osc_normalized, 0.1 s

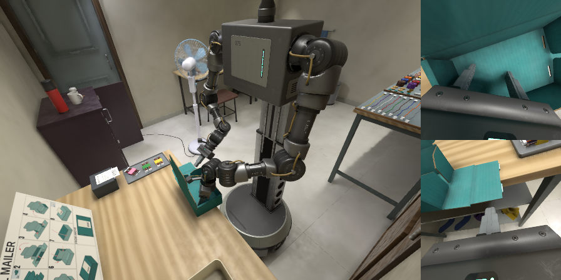R 350 -186 788, 81 4 -59, 3 -100 -3, 0. L 463 52 817, 28 -20 -94, -58 -81 0, 66. Base. Camera 690 583 1584, -41 -69 -60, -83 56 -8

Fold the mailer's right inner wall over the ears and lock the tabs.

[0.018, -0.007, 0.061, 0.000, 0.000, 0.000, 0.99, 0.000, 0.000, 0.000, 0.000, 0.000, 0.000, -0.20, 0.000, 0.000, 0.000]
